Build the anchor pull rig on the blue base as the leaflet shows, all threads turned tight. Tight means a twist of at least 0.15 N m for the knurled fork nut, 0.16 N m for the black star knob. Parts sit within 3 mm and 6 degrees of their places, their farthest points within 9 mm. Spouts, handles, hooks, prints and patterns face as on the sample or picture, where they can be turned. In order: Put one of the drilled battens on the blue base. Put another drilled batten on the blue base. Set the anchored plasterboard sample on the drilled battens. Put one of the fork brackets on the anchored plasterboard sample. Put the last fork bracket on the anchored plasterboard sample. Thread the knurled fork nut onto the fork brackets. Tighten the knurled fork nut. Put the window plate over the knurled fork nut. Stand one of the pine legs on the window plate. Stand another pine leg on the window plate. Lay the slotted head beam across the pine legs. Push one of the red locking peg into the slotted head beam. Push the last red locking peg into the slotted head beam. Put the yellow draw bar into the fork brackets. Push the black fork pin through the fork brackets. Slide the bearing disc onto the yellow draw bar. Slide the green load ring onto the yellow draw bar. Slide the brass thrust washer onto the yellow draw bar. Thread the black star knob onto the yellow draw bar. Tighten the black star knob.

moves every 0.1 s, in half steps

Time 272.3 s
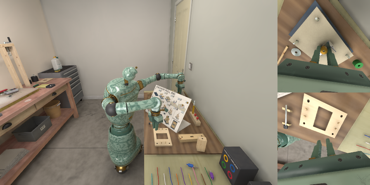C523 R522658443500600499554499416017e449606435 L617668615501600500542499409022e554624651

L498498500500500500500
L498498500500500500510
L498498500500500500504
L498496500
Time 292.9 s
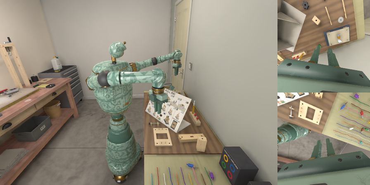C523 R521603414500600500554500416017e449551425 L595601589502600500563499578026e540570631

B504493500
hold
hold
hold
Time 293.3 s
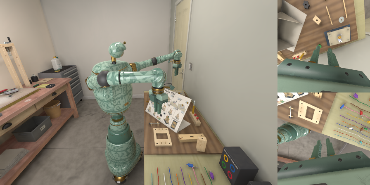C523 R521602413500600499554499416017e449551423 L595601588502600500563499578026e540570629

hold
hold
hold
hold
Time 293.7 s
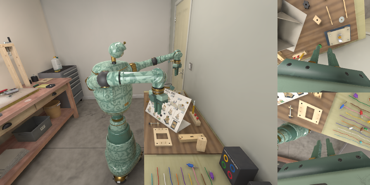C523 R521602413500600499554500416017e449551423 L595601587502600500563499578026e540570629

L490500483500510500540
L479500459500524500540
L468502434500538500540
L456504414500550500515
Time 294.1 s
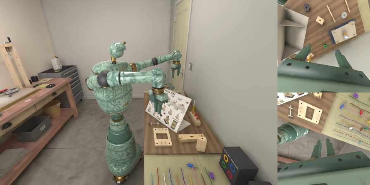C523 R521602413500600499554500416017e449551423 L590602576502600500579499562081e541570627

L450504401500558500500
L449506393500564502500
L447508391500564502500
L445508391500564500500
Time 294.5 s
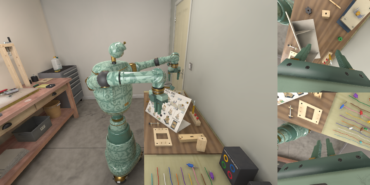C523 R521602413500600499554500416017e449551423 L579603553502600500598498518081e547569617

L445510392500564500500
L447514393500564502500
L449518391498562502500
L449522393498562502500
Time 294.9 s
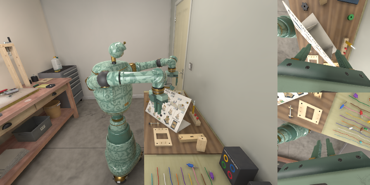C523 R521602413500600499554500416017e449551423 L567607528501600500595499470081e552569600

L448528395498562500500
L448536395498562500500e507518408
L450544397500560500500e501526407
L454552402500556500500
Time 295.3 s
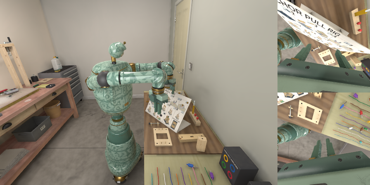C523 R521602413500600499554500416017e449551423 L556616506501600500571499430081e554572580

L455562406498554502500
L456572412498552502500
L460580418498548500500
L463588423498544500500
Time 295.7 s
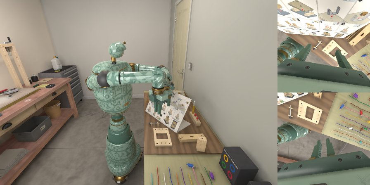C523 R521602413500600499554500416017e449551423 L546632486500600500539500408081e550579561

L466594429498542500500
L470598434498538498500
L471602438498536498500
L471602440498536500500e451560440
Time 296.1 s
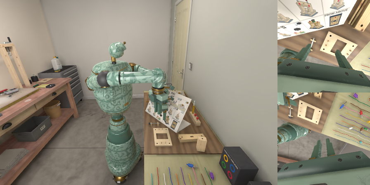C523 R521602413500600499554500416017e449551423 L539654472500600500511500401081e542589546

L476596447498532500500e448560447
L483590460498524500500
L491570479498512498500
L499548494498504498500
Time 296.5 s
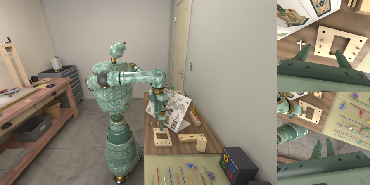C523 R521602413500600499554500416017e449551423 L535672464500600500495500400081e532600535

L502526502
hold
hold
hold
hold
